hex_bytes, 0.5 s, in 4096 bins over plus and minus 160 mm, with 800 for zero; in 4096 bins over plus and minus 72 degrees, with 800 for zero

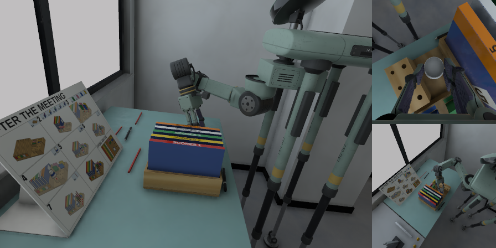R 94 368 768, 40 88 -25, -54 0 -84, 42. Base. Camera 1269, 4 41 91, 99 -10 0

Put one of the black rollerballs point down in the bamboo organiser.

7DC7FE84780280480187E800800800
